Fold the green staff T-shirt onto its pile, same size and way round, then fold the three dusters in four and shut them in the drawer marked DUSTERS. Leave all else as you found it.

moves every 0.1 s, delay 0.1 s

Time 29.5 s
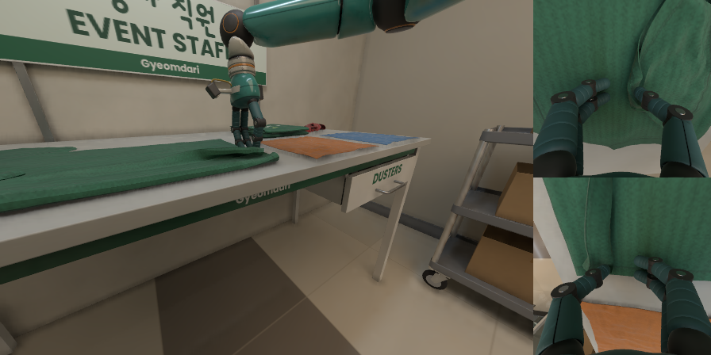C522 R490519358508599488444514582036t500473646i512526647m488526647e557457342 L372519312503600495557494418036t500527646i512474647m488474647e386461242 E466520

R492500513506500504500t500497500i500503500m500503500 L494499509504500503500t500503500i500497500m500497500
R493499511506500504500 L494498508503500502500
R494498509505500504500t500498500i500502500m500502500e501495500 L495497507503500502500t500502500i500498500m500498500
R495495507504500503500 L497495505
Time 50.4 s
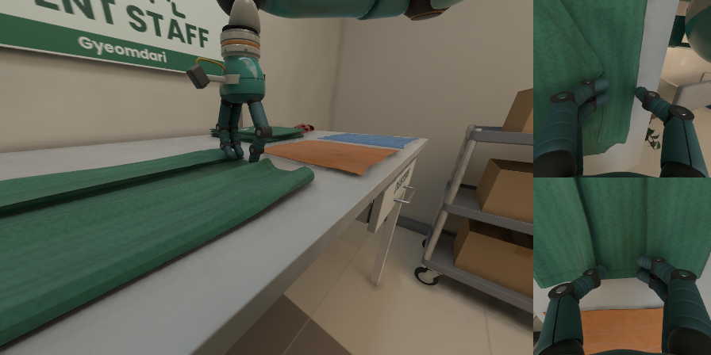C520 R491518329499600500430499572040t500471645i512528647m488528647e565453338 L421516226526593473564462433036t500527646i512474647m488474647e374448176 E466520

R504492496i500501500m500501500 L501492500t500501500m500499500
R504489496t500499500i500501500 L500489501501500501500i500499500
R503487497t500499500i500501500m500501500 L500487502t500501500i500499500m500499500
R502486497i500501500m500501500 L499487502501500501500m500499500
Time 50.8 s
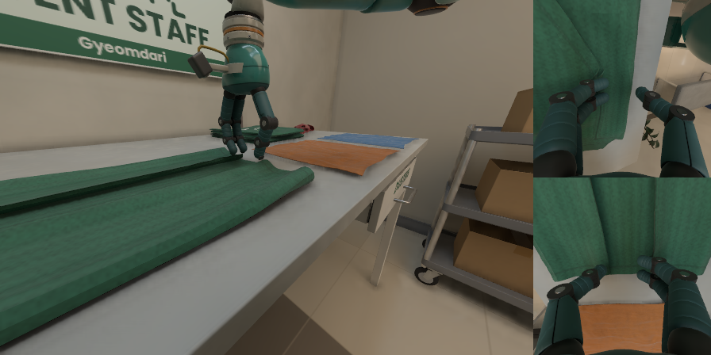C520 R492514327500600500431500572043t500469645i512529647m488529647e566451338 L422512226525593474564463433038t500528646i512473647m488473647e374447175 E466520

R501486498 L498487503501500501500
R501488499 L499488503501500501500
R501489500t500499500i500501500m500501500 L499489502t500501500i500499500m500499500
R500491500 L499492502
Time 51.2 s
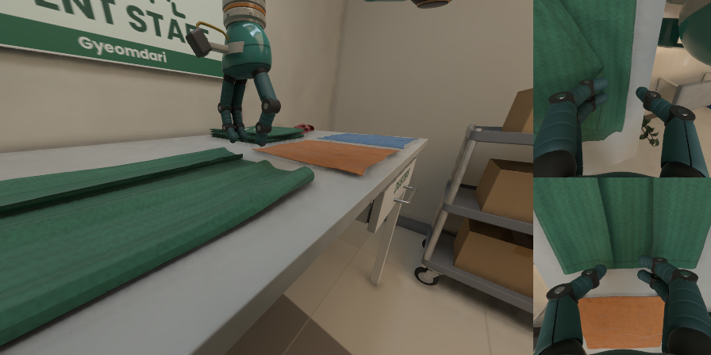C520 R493508327500600500431500572044t500469645i512530647m488530647e567449337 L421507227524594475565465432039t500529646i512473647m488473647e375446175 E466520

R500493500 L499494502
L499497501
L500499500501500501500
R500500500 L500500500
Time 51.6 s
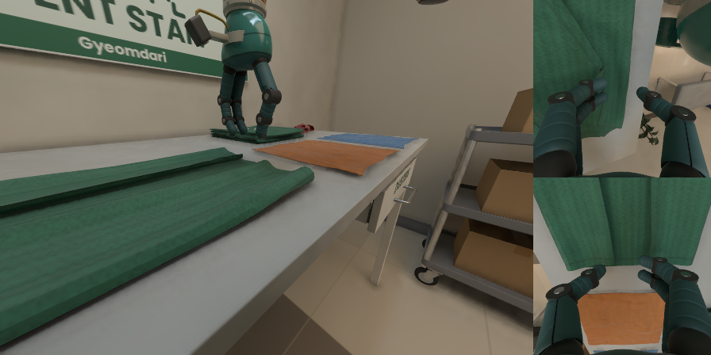C520 R493507327500600500430500572045t500468645i512530647m488530647e567449337 L421505228524594475565466432040t500529646i512472647m488472647e375446175 E466520

L500500500500500500500
hold
B499496496
B497490489
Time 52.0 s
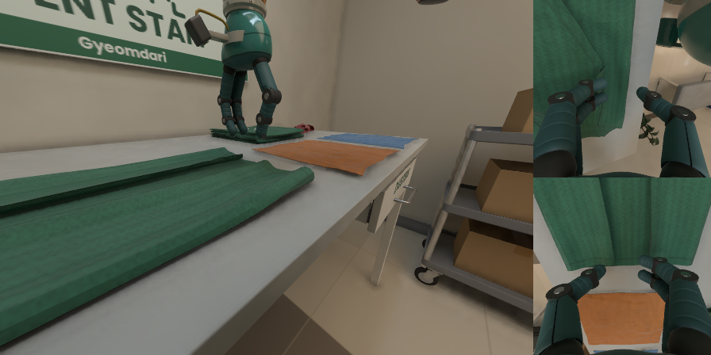C520 R493506327500600500431500572045t500468645i512530647m488530647e568448337 L421505228524594475565466432040t500529646i512472647m488472647e375446176 E466520

B495484482
B493478475
B492472469
B491469465
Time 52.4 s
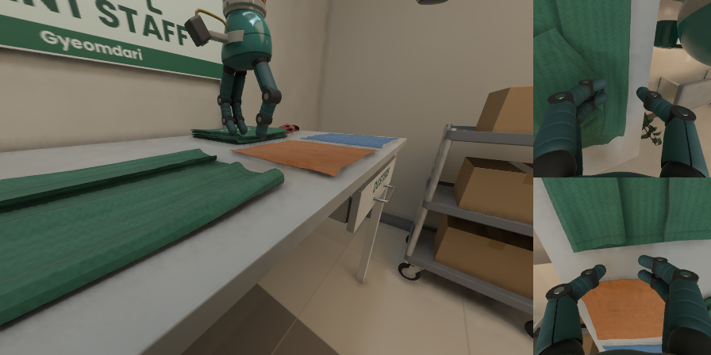C519 R498506329500600500433500574045t500468645i512530647m488530647e573448337 L423505232523594474563465430040t500529646i512472647m488472647e375445181 E466520

B490467463
R500500500 B489466463
B490467464
B491470466
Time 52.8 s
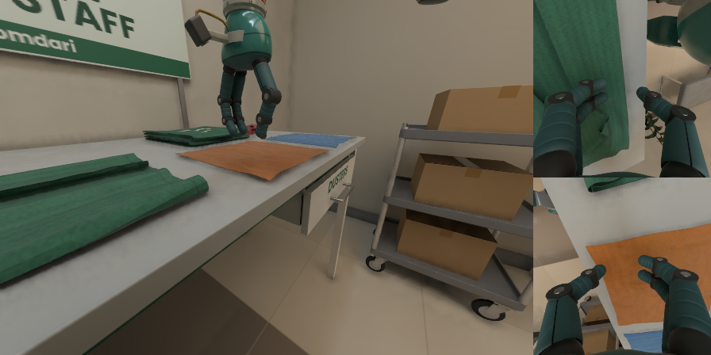C521 R500507329500600500434500575045t500468645i512530647m488530647e574449336 L424506233523594474562466430040t500529646i512472647m488472647e376446182 E466520

B492474470
B493479475
B495484482
B497491490
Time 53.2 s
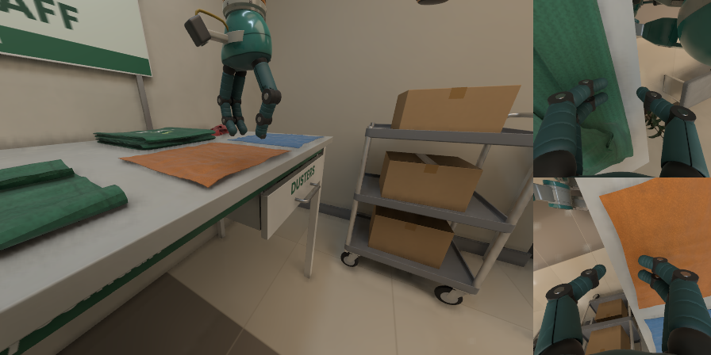C520 R494506328500600500431500572045t500468645i512530647m488530647e568448338 L422505229523594475565466432040t500529646i512472647m488472647e375445177 E466520

hold
hold
hold
hold
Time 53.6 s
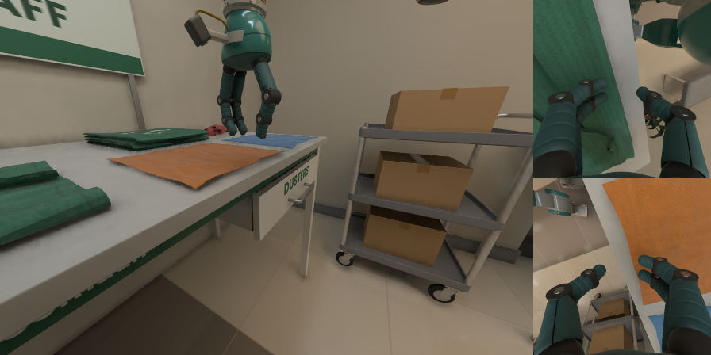C520 R492506326500600500431500572045t500468645i512530647m488530647e566448337 L420505227524594475565466432040t500529646i512472647m488472647e374445175 E466520

hold
R499500499500498500500 L499500503500499500500
R498499498500497500500 L498499506500497501500
R498499498500496500500 L497499509500495502500
